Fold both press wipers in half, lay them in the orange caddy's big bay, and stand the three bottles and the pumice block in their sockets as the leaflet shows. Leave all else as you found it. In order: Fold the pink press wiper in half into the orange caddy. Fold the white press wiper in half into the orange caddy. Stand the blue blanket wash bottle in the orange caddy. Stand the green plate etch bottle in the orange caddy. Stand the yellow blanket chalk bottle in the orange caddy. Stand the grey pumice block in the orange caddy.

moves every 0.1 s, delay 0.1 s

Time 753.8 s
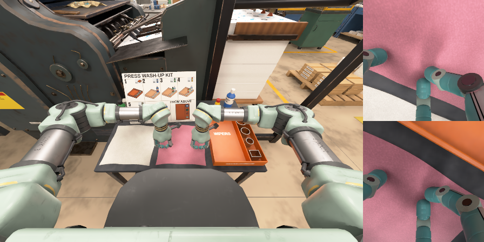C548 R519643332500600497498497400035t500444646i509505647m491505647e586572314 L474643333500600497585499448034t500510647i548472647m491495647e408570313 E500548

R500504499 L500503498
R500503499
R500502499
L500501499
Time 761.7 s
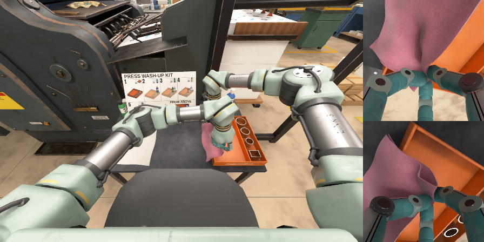C548 R548626366527596499596473501005t500501640i511510648m490511648e579544319 L548625321527596499548487587003t500512647i503497641m488496648e463579315 E500548

R535515502500500489500 L535516502500500489500e517516489
R534514502500500490500 L534515501500500490500e518512490
R531514501 L530513500
R526513500 L525513499
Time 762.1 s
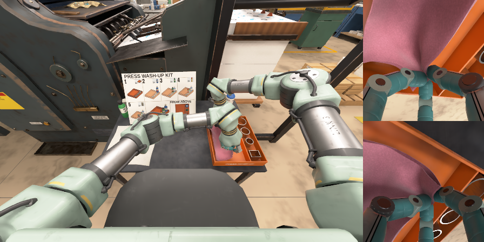C548 R561631367539592500592461501005t500502640i511510648m490511648e580547318 L561631322539592498546482587003t500512647i503497641m488496648e470584311 E500548

R515514500 L515514499
R504516499 L505516499
R495516499 L495516499
R491513500 L491514499
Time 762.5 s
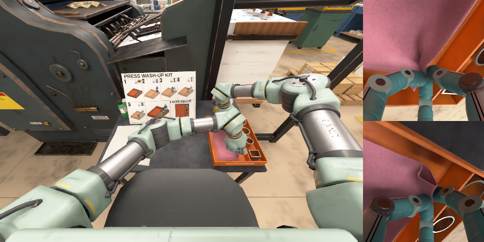C548 R566637367540592500592460500005t500502640i511510648m489511648e580551318 L566637322540592499546481587003t500512647i503497641m488496648e473586309 E500548

R492508500
R496503499 L496503498
hold
hold
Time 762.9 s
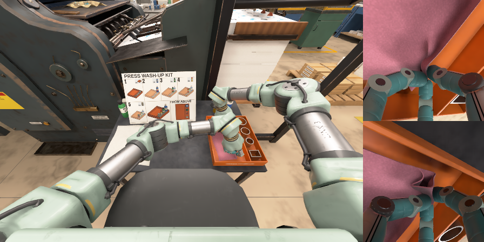C548 R564640367540592500592460500005t500502640i511510648m489511648e579552319 L564640322540592499546481587003t500512647i503497641m488496648e472588309 E500548

hold
L499499499
hold
Rt500486506i501497498m498496498 Lt500503499i512494506m499496499
R500497499t500470508i510501498m490500498 L500498499t500513499i522488507m491490499
R502496499t500460506i519506497m480505497 L502496499t500524498i533482506m481484498
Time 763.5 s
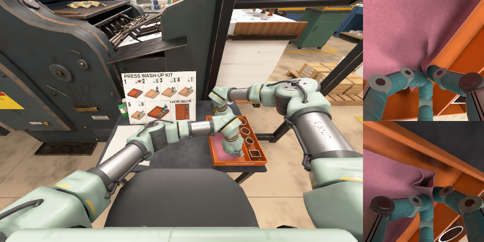C548 R564640367540592500592460500006t500497642i512509648m488509648e579552319 L564640322540592499546481587007t500514647i506496643m488494647e472588309 E500548

R504494499t500460501i518509499m482508499 L504494499t500519500i521488502m484489500
R505493499t500470498i511507500m489506500 L505492499t500509500i510495500m490495500
R506492498t500480499i503503501m497503501 L505491500i505498500
R505489498t500489500 L506487500i501499500
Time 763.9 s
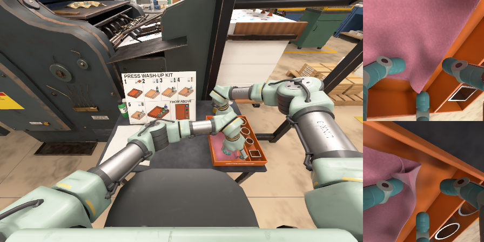C548 R566638368540592500592460500057t500456645i529516646m471515646e581551318 L566638322540592499546481587052t500534646i530483647m472483646e473587309 E500548

R503480498500500499500t500497501 L504479500500499499500i499500500
R501470499t500507502 L502471499i498501500
R498461499t500515502 L498462499500499500500
R494458498500501501500t500515501 L492459499501501502500
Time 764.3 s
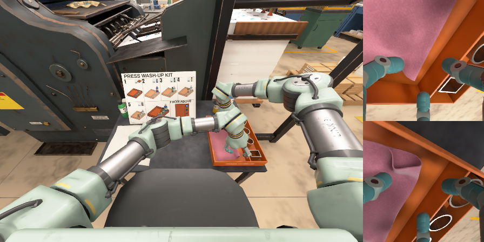C548 R567631367540592500592460500058t500454646i529516647m471516647e583544317 L567631322541591499545481587051t500533646i530483647m471483646e474582311 E500548

R484461496502506504500 L473462498503507505500
R473468494505513509500 L451469497505513509500
R460479491507520513500e504500499 L426479496506520513500e452471522
R451487489507524517500t500501500 L411487496507525517500e444469520
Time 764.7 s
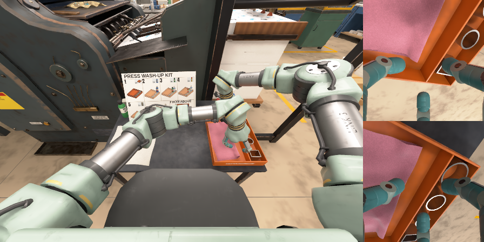C548 R561619366534594500594466490050t500466647i529516647m471516647e584538316 L557619321534594500554481582051t500533646i529483647m471483646e464571317 E500548

R446493487506527518500 L403492497506528519500
R444495485505528519500 L400495499505529520500
R443497482504528518500 L400497501503529519500
R442499480502528516500 L401500502501529516500
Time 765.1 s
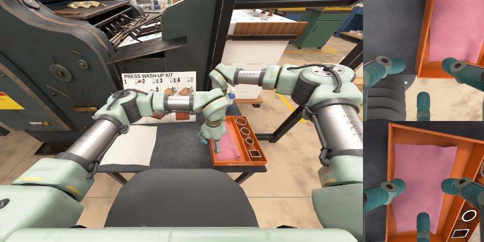C548 R542617362513599499590488459050t500467647i528516647m471516647e585543316 L524617321513599499580490558051t500533646i529483647m471483646e443559322 E500548

R440502479501529510500 L402502504500529511500
R438503478500529505500 L402504506500529505500e415487486
R436505476500529501500 L402505508499529502500
R435505475500529500500 L404505508499528500500
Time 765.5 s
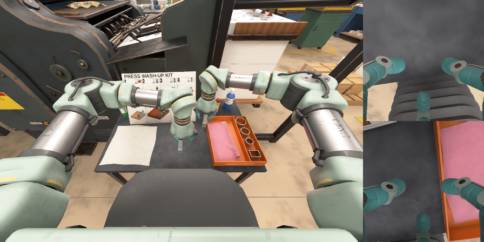C548 R521618355501600499572498430050t500467647i528516647m471516647e577549319 L489618323501600499596499527051t500533646i529483647m471483646e415553318 E500548

R433505473500529500500 L407505509499528500500
R433504473500528500500 L410505510499528500500
R432504471500528500500 L412505511500529500500
R430505471500528500500 L413505512500529500500
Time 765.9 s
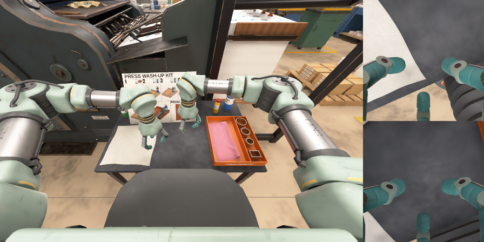C548 R498620346501600498544498410050t500467647i528516647m471516647e561553323 L458620326501600497600499494051t500533646i529483647m471483646e388548304 E500548

R428507470500529500500 L415506514500529500500
R428508471500529500500e435522495 L419508514499528500500
R436513474500525500500 L430513512499525500500
R446518479500520501500 L443518509500520501500
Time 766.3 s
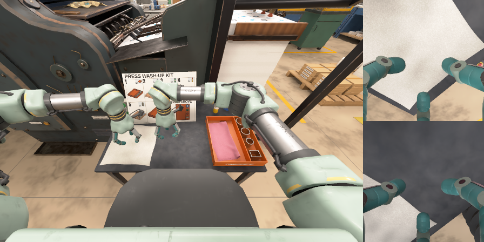C548 R473623336501600497511497401050t500467647i528516647m471516647e539560322 L428623331501600496592498461051t500533646i529483647m471483646e373546289 E500548

R457523487500512501500 L456522505500513501500
R465526493 L465525501
R471529497 L471528499
R475530499 L475531498
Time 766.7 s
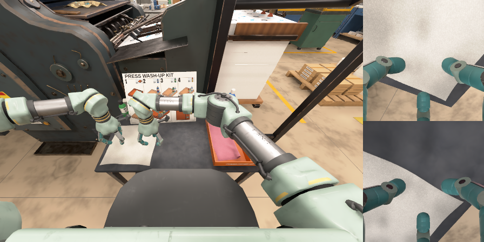C548 R458632331501600496497497400050t500467647i528516647m471516647e525567317 L412632333500600496585497447051t500533646i529483647m471483646e369550284 E500548

R480527499 L479528499
R485522499 L485522499
R492513499 L492512499
L497504499
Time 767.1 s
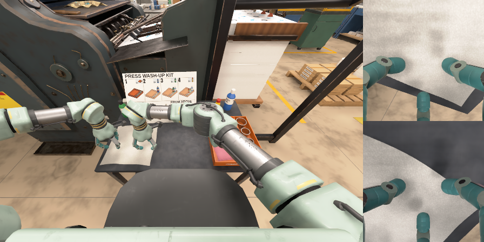C548 R451641331500600496497496400050t500467647i528516647m471516647e517572313 L405641333500600495585498447051t500533646i529483647m471483646e368554282 E500548

R501500499500500500500
R501498499
hold
hold
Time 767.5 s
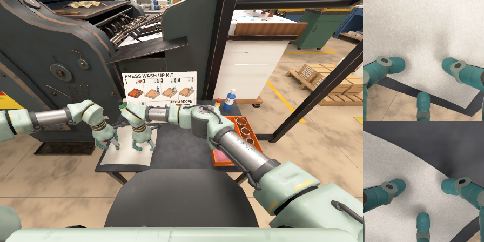C548 R450642331500600496497496400050t500467647i528516647m471516647e517572313 L405642333500600496585498447051t500533646i529483647m471483646e368554282 E500548

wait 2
R502498499 L502498499
hold
L502498499
hold
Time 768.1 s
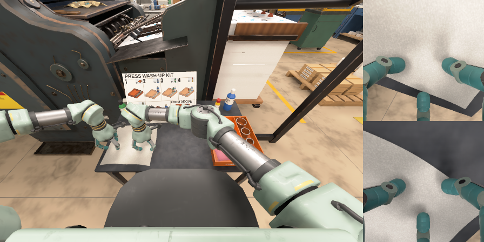C548 R450642331500600496497496400050t500467647i528516647m471516647e517572313 L405642333500600496585498448051t500533646i529483647m471483646e368554282 E500548

hold
Lt500486502i516490500m508505502
Lt500488503
Lt500486501i516491500m508505502
Lt500486498i510495499m510506500
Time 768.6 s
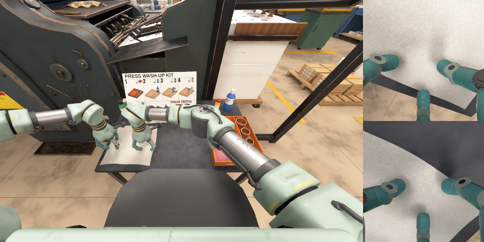C548 R450642331501600496497496400050t500467647i528516647m471516647e517572313 L405642333500600496585498447049t500523649i541476647m477487648e368554282 E500548

Lm512507499
Lm512507498
Lm508504498
hold
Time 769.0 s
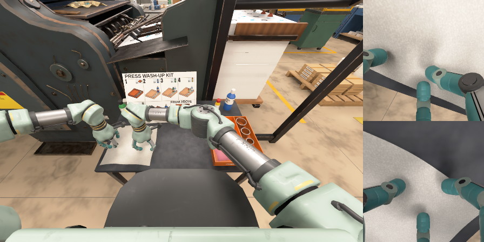C548 R450642331501600496497496400050t500467647i528516647m471516647e517572313 L405642333500600496585498447037t500510647i549472646m489494648e368554282 E500548

hold
Rt500477500i492495502m509495502
hold
Ri491495502m509495502
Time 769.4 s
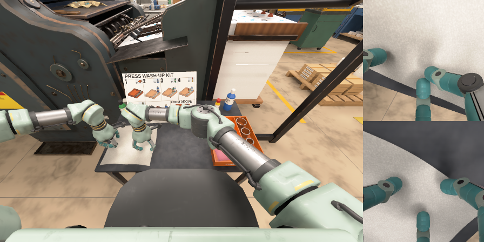C548 R450642331501600496497496400053t500450647i524514648m476513648e517572313 L405642333500600496585498447035t500510646i549472646m491495647e368554282 E500548

Ri489494500m511494500
Ri488493498m512493498
Ri489494498m510494498
hold
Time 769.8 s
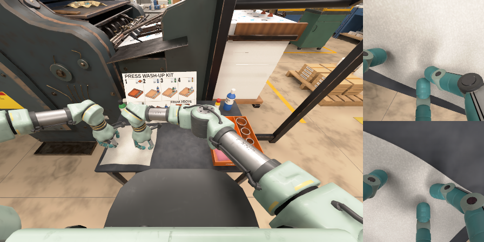C548 R450642331501600496497496400039t500444647i512507648m489506648e517572313 L405642333500600496585498447035t500510646i549472646m491495647e368554282 E500548

hold
hold
L501499499
R501502498 L501502498
R501505498 L501505498
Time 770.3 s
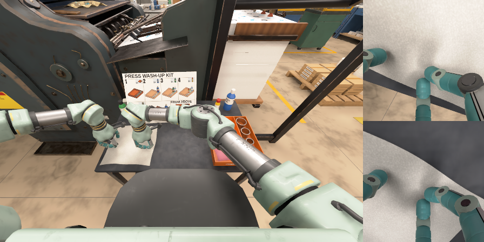C548 R450642331500600496497496400034t500444647i508505647m491505647e517572313 L405642332500600496585498447035t500510646i549472646m491495647e368554282 E500548

R501506498 L501506498
R501504498 L501504498
L501503498
L500502498i500500501
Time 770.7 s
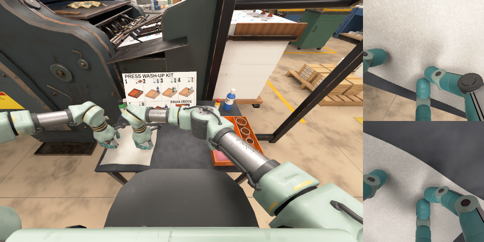C548 R450644332500600497497497400034t500444647i508504647m491504647e517573313 L405644333500600497585499448035t500510646i549472646m491495647e368555283 E500548

R501502499
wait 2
Li484509501
Li491505504
Li483510499
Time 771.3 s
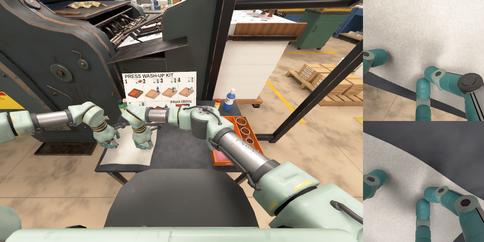C548 R450643332500600497497497400034t500444646i508505647m491504647e516573313 L405643333500600498585499447033t500510647i546473648m491495647e368555282 E500548

Li481511498
Li480512497
Li483510498
Li485509498
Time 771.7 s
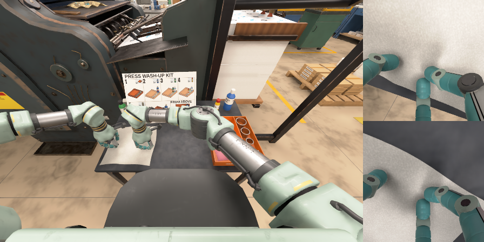C548 R450643331500600497497497400034t500444646i508505647m491505647e516573313 L405644333500600498585499447022t500510647i533482646m491495647e368555282 E500548

Li485508498
Li485508497
Li486507497
L501500498i486507496
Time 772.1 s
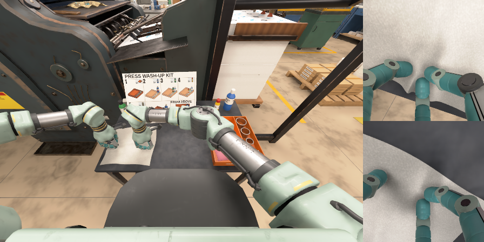C548 R450643331501600497497497400034t500444646i508505647m491504647e517573313 L405644333500600497585498447010t500510646i517490644m493494646e368555283 E500548

Li487507495
Li487507495
Li487507494
Li487507493
